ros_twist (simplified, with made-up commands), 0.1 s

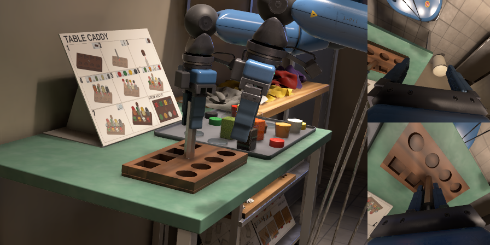R 436 1 112, 1 1 -100, -74 67 0, 25. L 267 238 174, 17 2 -98, -12 99 0, 94. Base. Camera 46 1284 422, 30 -93 -23, -94 -32 8

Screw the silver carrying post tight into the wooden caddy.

right_twist: {linear: {x: 0.000, y: 0.000, z: 0.000}, angular: {x: 0.00, y: 0.00, z: -2.08}}
right_gripper: {position: 0.015}
left_twist: {linear: {x: 0.000, y: 0.000, z: 0.000}, angular: {x: 0.00, y: 0.00, z: 0.00}}
left_gripper: {position: 0.094}
cmd_vel: {linear: {x: 0.000, y: 0.000}, angular: {z: 0.00}}
